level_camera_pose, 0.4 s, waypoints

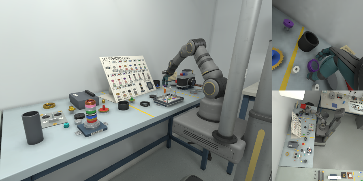R 262 298 1258, -1 100 0, -18 0 98, 55, tips 13 6 105, 20 73 105, 5 73 105. Base. Camera 314, 0 27 96, 100 -2 0
R565575564499600500482500598055t500500500i500500500m500500500 B500500500

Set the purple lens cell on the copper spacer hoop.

R565576564499600500482500598049t500505500i500494500m500495500
